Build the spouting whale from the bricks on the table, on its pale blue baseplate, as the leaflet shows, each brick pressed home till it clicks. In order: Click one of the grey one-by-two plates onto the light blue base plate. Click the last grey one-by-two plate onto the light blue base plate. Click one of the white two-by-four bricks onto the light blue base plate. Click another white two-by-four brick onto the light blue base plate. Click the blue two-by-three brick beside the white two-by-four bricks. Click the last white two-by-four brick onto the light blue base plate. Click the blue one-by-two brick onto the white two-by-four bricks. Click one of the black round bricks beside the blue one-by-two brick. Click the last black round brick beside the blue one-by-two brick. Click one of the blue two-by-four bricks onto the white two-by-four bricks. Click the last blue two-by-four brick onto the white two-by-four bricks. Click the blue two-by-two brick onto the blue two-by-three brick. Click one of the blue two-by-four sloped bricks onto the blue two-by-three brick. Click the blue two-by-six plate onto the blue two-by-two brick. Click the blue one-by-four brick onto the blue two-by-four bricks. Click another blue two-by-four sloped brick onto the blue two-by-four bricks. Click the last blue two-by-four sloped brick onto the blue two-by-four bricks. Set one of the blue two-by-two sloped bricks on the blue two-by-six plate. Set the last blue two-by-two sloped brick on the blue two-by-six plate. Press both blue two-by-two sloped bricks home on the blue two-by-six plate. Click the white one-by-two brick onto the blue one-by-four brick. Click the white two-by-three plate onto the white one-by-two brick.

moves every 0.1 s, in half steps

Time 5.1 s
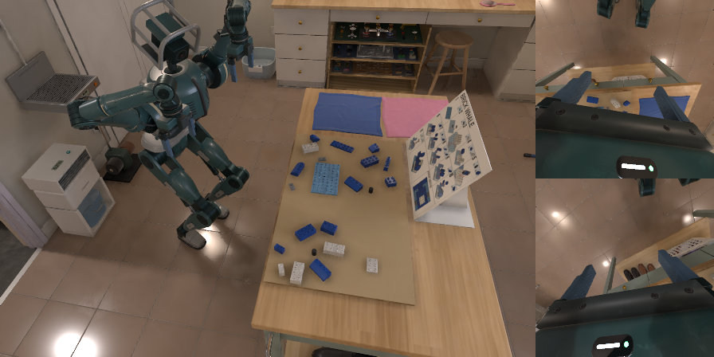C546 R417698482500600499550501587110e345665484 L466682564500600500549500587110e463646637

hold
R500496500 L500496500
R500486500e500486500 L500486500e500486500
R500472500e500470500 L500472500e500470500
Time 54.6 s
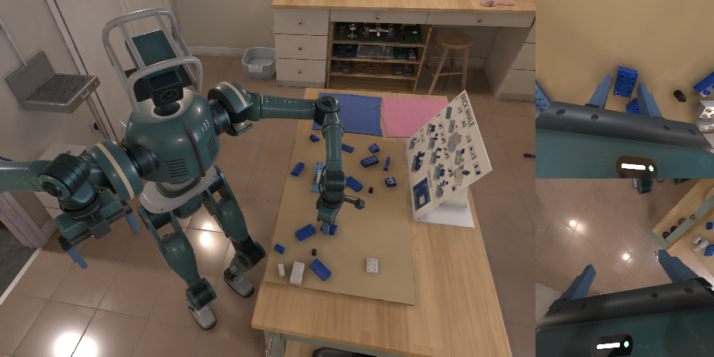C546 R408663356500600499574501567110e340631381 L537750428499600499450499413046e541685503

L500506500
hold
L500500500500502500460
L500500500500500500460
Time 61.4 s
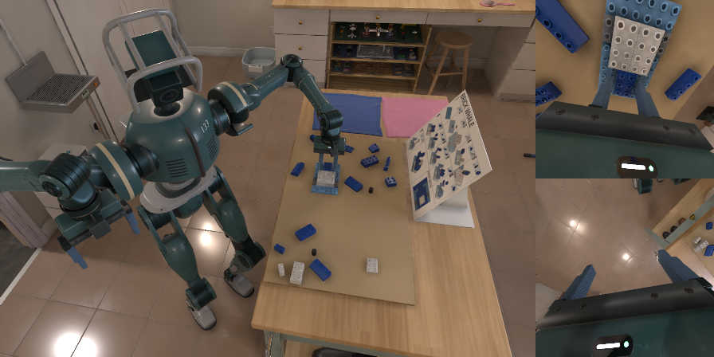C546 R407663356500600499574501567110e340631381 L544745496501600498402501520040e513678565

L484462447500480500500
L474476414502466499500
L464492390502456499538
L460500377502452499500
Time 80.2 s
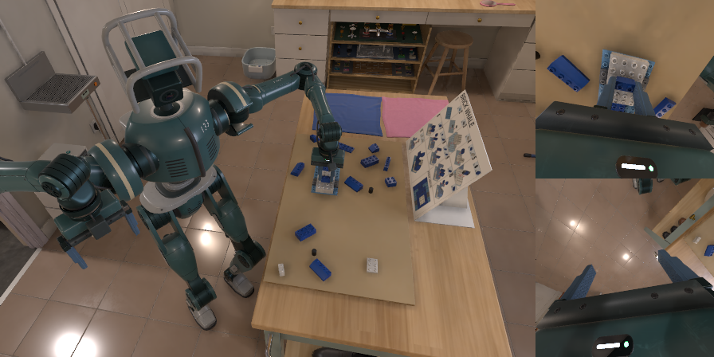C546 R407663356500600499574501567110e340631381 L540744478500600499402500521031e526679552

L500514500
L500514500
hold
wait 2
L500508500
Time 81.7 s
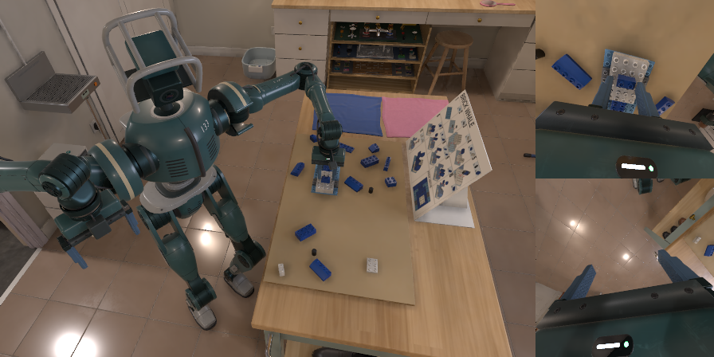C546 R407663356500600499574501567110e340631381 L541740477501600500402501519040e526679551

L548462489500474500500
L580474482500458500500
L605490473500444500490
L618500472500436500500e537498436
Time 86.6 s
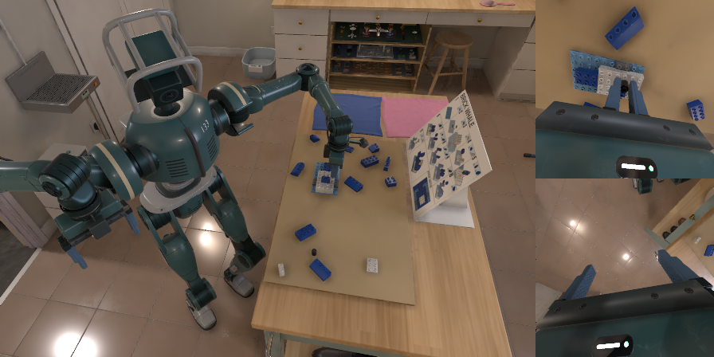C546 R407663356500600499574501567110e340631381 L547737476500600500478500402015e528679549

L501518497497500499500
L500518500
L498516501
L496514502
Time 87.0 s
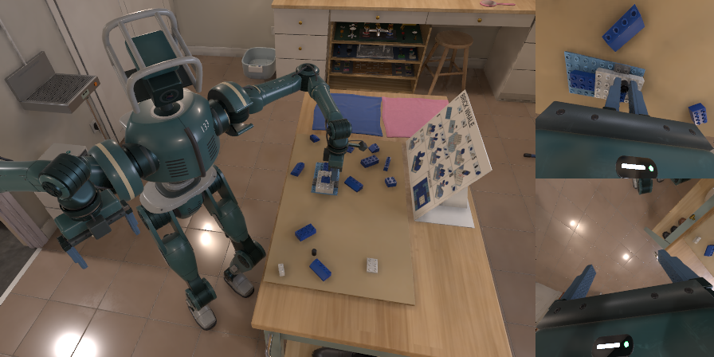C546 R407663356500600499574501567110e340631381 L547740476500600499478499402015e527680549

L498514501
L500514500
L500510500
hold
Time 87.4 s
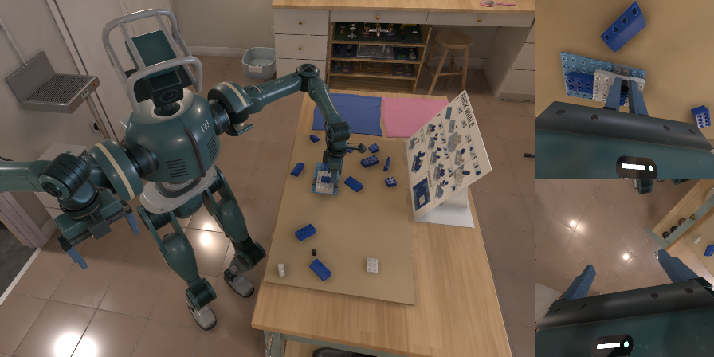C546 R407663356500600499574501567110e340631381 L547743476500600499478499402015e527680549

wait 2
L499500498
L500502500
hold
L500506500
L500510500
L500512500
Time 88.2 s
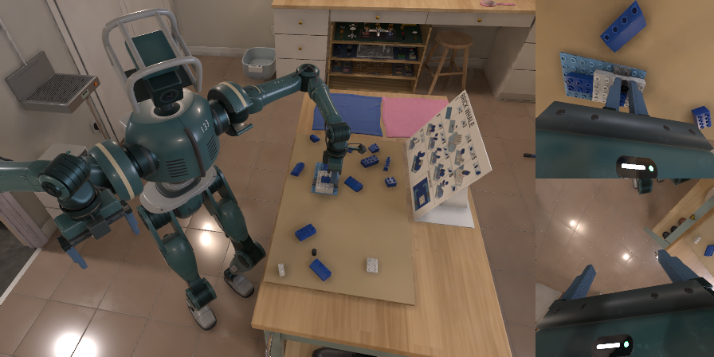C546 R407663356500600499574501567110e340631381 L547743476500600499478499402015e527680549

L500512500
hold
hold
L500506500
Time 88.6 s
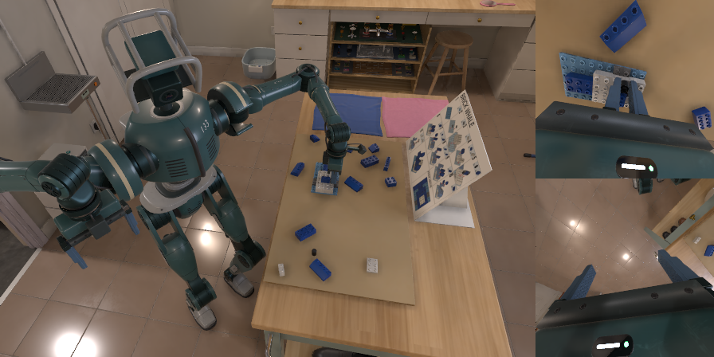C546 R407664356500600499574501567110e340631381 L547744476500600499478499402015e528680549

L500502500500500500510
L500502500500498500509
hold
hold
hold
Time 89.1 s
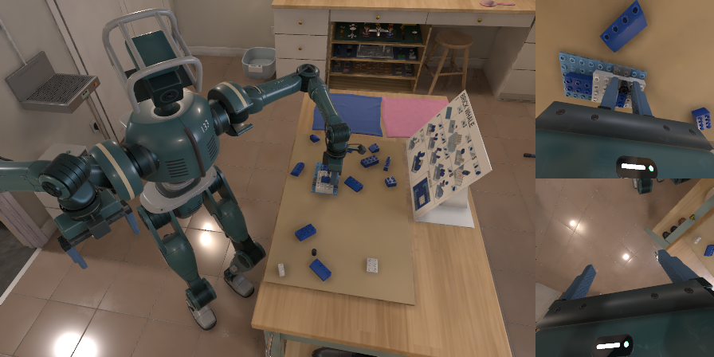C546 R407663356500600499574501567110e340631381 L547744476500600499479499402024e527680549

hold
L499484498
L495470491
L489464470
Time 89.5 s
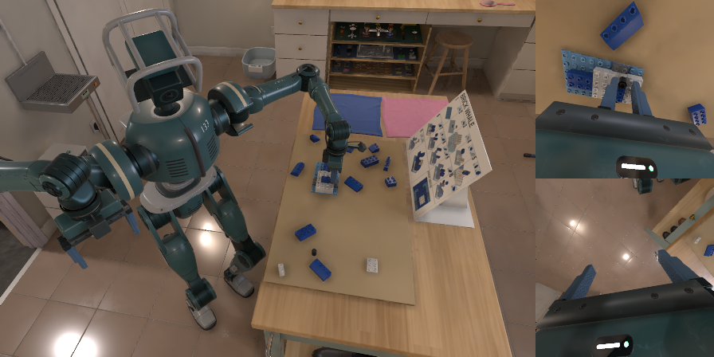C546 R407663356500600499574501567110e340631381 L546740475500600499479499402024e528680549

L480466443500502500500
L470478410e542494425
L460492386500502500506e549494397
L456500374e546496378
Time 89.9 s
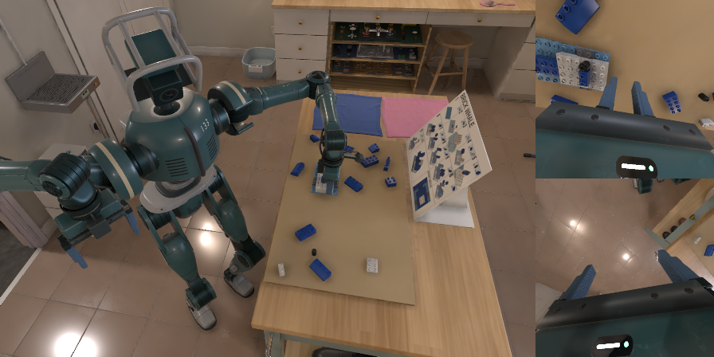C546 R408664356500600499574501567110e340630381 L539736454500600499477499403030e536679534

L455502372500502500500
L455498371500502500500
L453498371500502500500
L453500371500502500500
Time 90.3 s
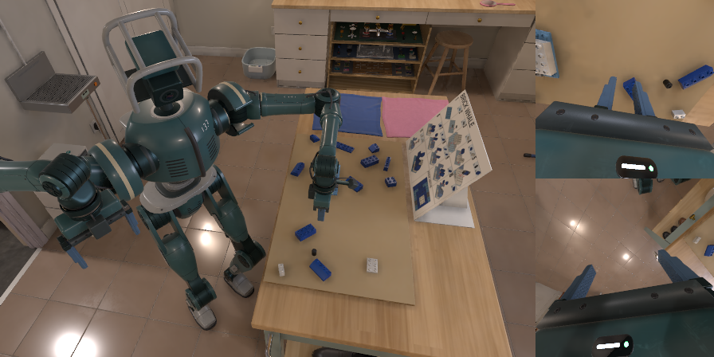C546 R408663356500600499574501567110e340631381 L529736427500600500476500403030e541679505

L457502376499502498500
L464512395499502498500e481502395
L473524420e479506419
L485530452
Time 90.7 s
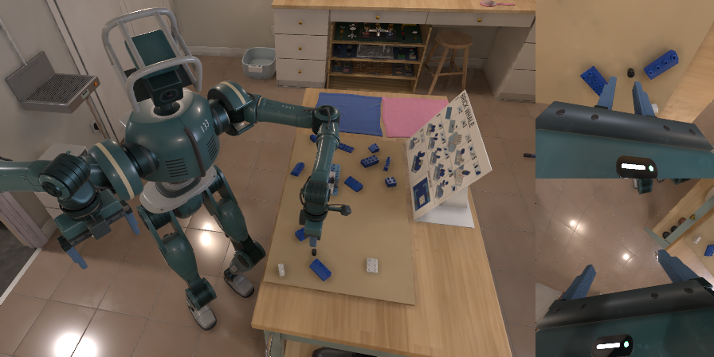C546 R407664356500600499574501567110e340630381 L521739406500600500475500403030e537680482

L494530479
L499520494
hold
hold
hold
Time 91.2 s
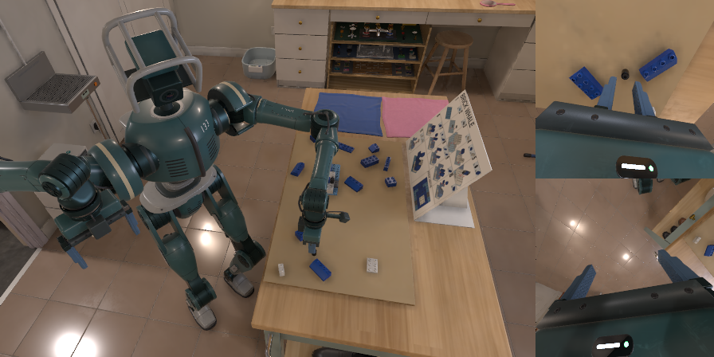C546 R407663356500600499574501567110e340631381 L521742405500600499475500403030e536682479

hold
L503508501
L503518501499502503500
L503530501
L502534499
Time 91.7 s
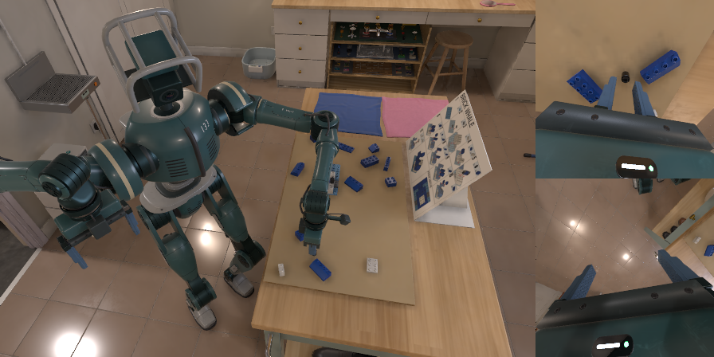C546 R407663356500600499574501567110e340631381 L522746405499600499474499403030e536684479

L500526500
L500514500
L500506500
L500502500
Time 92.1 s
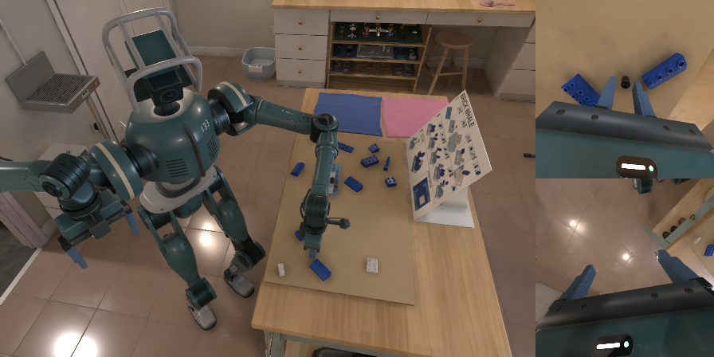C546 R407663356500600499574501567110e340631381 L522750405499600499475499403030e536686479

hold
L500500500500500500470
hold
hold
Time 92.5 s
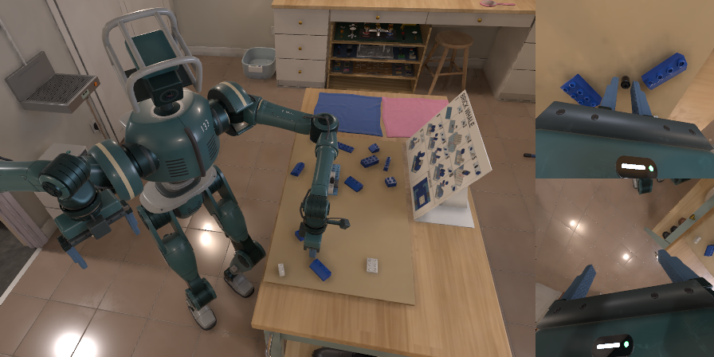C546 R407663356500600499574501567110e340631381 L522750405499600499474499403018e536686479

hold
hold
hold
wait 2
L501486506
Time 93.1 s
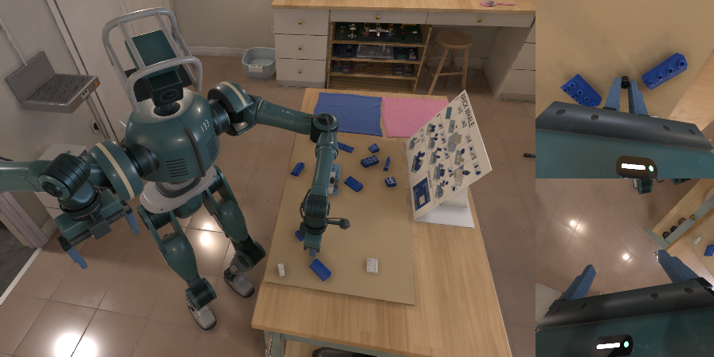C546 R407663356500600499574501567110e340631381 L522750405499600499474499403014e536686479

L502470517
L507446541500498500500
L511432571
L515438600
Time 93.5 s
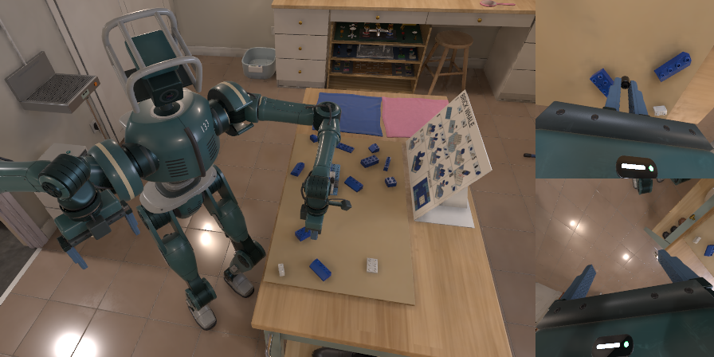C546 R407664356500600499574501567110e340631381 L523738416500600499475499403014e539681488

L517460622503498501500
L519480630
L520494631503498501500
L518500632
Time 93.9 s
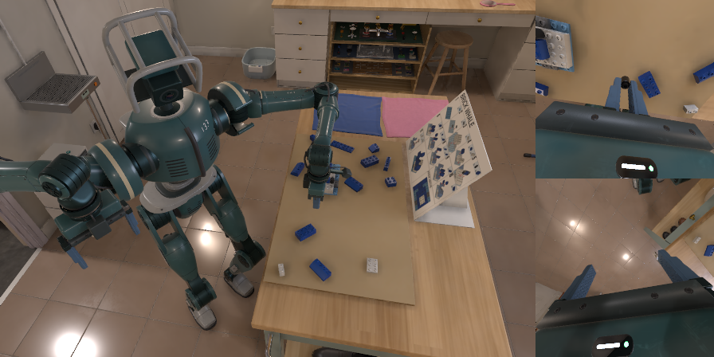C546 R408663356500600499574501567110e340631381 L528734443500600499477499403014e540679515

L518502632501498502500
L519502630
L517500626503498501500
L514500607
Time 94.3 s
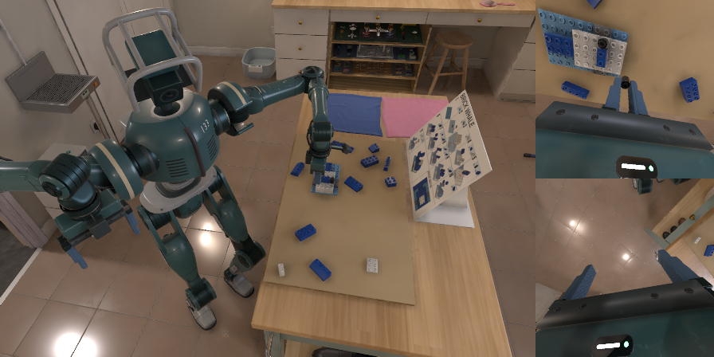C546 R408663356500600499574501567110e340631381 L532734470500600499478499402014e531679543

L511504580
L507510546
L504516521
L501512506
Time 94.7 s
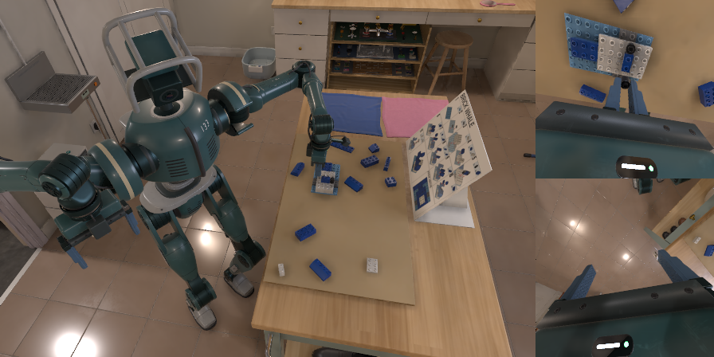C546 R407663356500600499574501567110e340631381 L533736479500600500478500402014e524679553

hold
hold
hold
L500500500
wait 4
L501506502499498498500
L502512504497498499500
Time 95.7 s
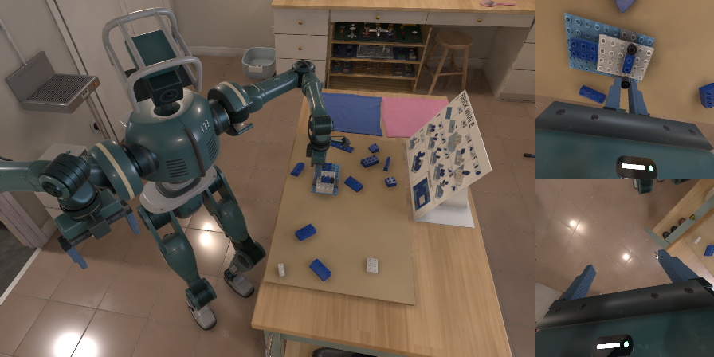C546 R407663356500600499574501567110e340631381 L533737479500600500479500402014e524679554

L502516504497500499500
L503518501
L502516499
L502514499
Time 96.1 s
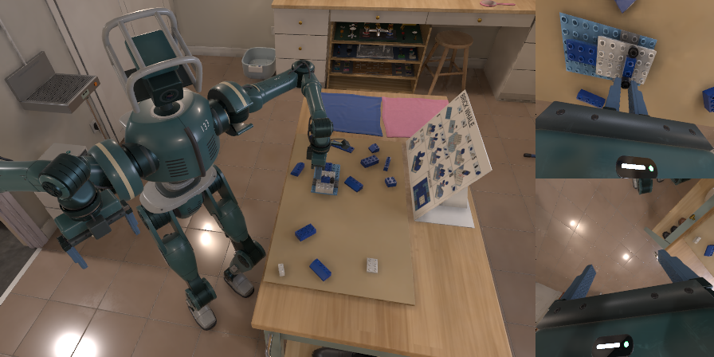C546 R408663356500600499574501567110e340631381 L533741479500600499478499402014e523679554

L502514499
L502514499
hold
L500504500
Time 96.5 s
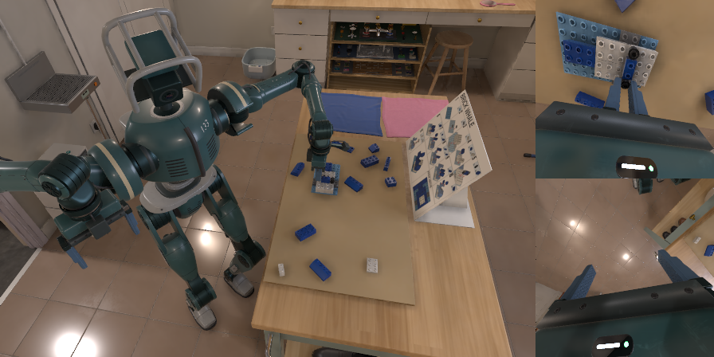C546 R407663356500600499574501567110e340631381 L534742479500600499478499402014e524679554

hold
hold
hold
L501502497
L501500497
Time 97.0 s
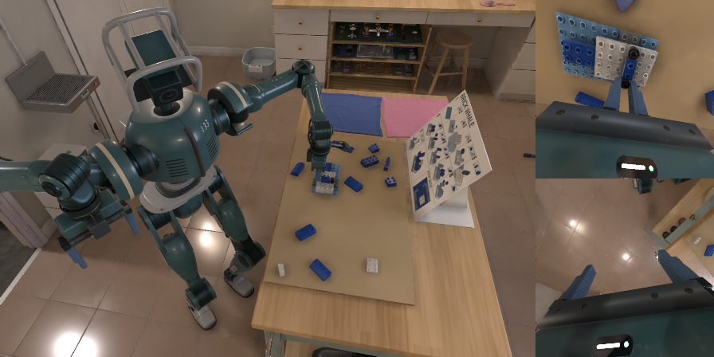C546 R407663356500600499574501567110e340631381 L534743479500600499478499402014e524679554

L500500500
L501500502
L501504502
L500508500
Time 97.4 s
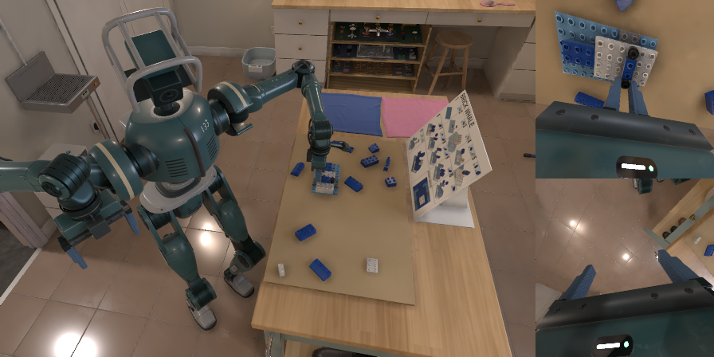C546 R407663356500600499574501567110e340631381 L534743479500600498478499402014e524679554

L500512500
L500512500
hold
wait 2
L500504500
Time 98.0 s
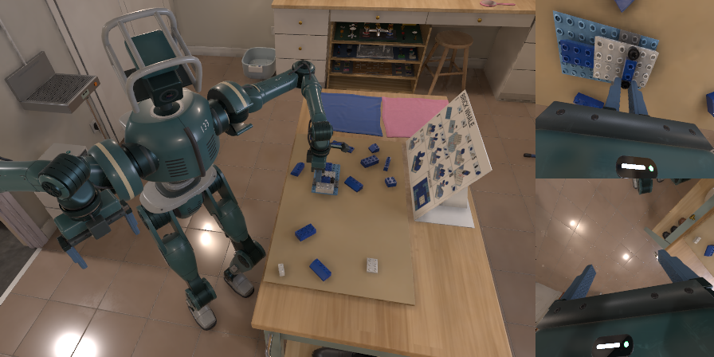C546 R407664356500600499574501567110e340631381 L534744479501600499479499402014e524679554

L500502500500498500510
L500502500500498500509
hold
hold
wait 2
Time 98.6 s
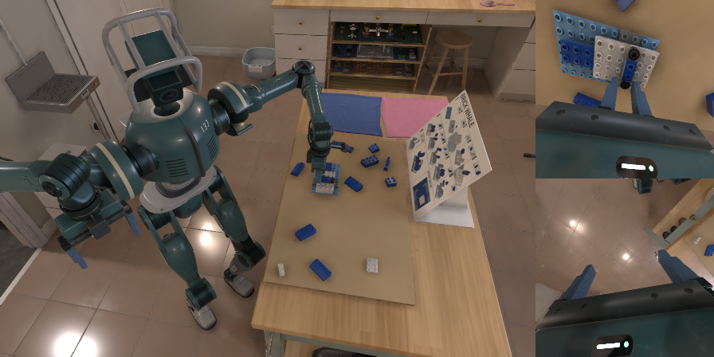C546 R407663356500600499574501567110e340631381 L534744479501600499479499402023e524679554

L499486498
L498472492500504500500
L492462471500512500500
L484464446500522500500
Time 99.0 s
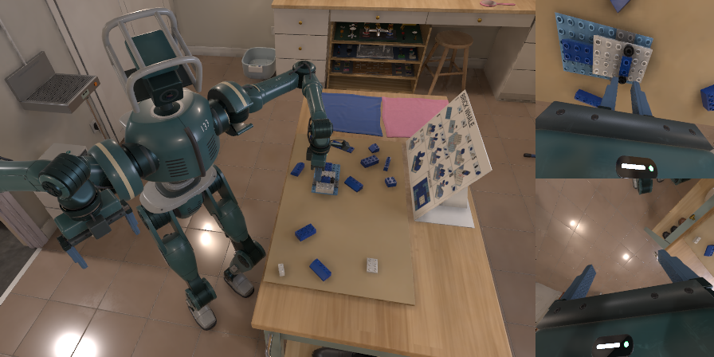C546 R407663356500600499574501567110e340631381 L533739476501600498476499403023e525679552

Re500502500 L475476416500536500500e551498420
L470492392500546500540
L467498378500552500540
L463500373501554502540
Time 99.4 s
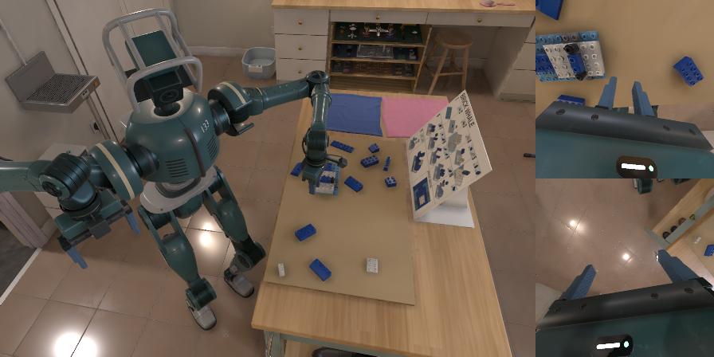C546 R408663356500600499574501567110e340631381 L527736455500600499447499415033e537679531

L463500373500554500540
L464502379500552500536e517496366
L471514398500544500500
L478524421499532498500
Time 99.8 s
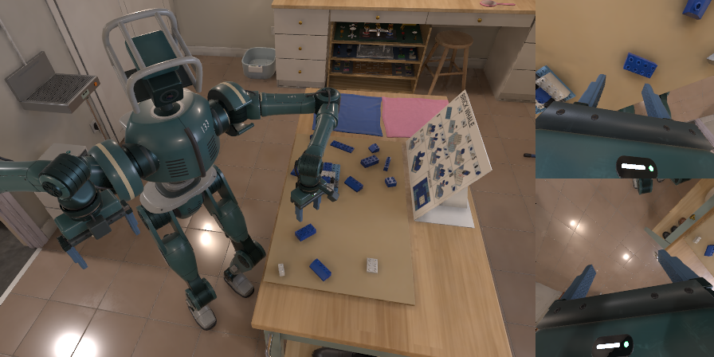C546 R407664356500600499574501567110e340631381 L519737430500600500419500441069e541679502

L488532454499518498500
L495530482498508501500
L500518496498502501500
hold
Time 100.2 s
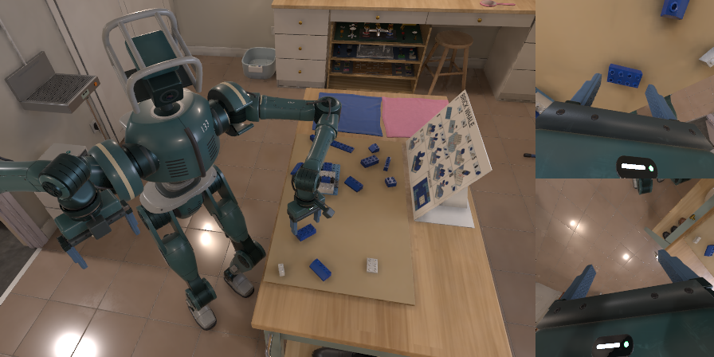C546 R408663356500600499574501567110e340631381 L517742424500600500414500448078e540682496

L500500500
hold
hold
L501510502500502500500
L499520503
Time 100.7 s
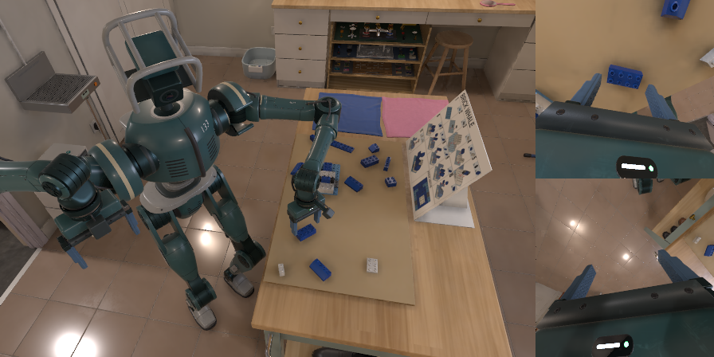C546 R407663356500600499574501567110e340631381 L517744424500600500414500449078e540682496

L499532503
L501538502
L500530500
L500516500
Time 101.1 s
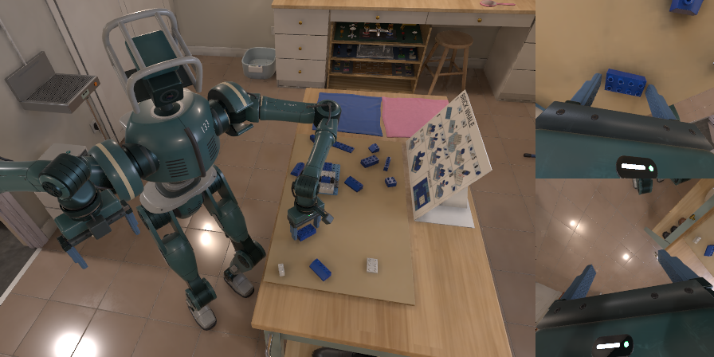C546 R408663356500600499574501567110e340631381 L517750424500600500414500449078e540685496

hold
L500502500
L500500500500500500460
L500500500500500500460
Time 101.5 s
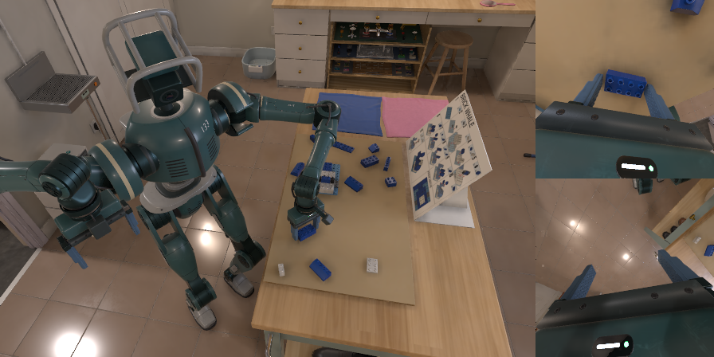C546 R408663356500600499574501567110e340631381 L517750424500600500414500449068e540685496

L500500500500500500460
L500500500500500500460
L500500500500500500490
L500500500500500500490
L500500500500500500490
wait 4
L504484507500504500500
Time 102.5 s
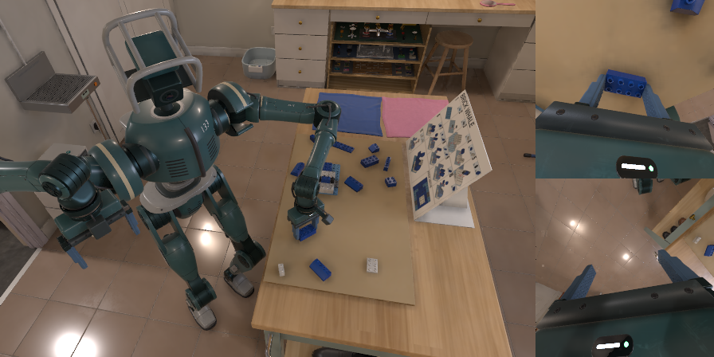C546 R407663356500600499574501567110e340631381 L517750424500600499414500449063e540685496

L507466519500510500500
L521442545501522502500
L534428575501534502500
L547438602499546503500
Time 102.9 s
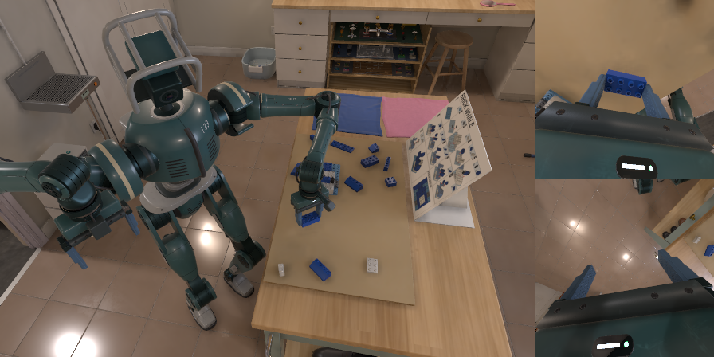C546 R407664356500600499574501567110e340631381 L521739434500600499407500463063e541680507

L553460619501554502500
L556482628501558502500
L556494624500556500500
L547502606503548501500
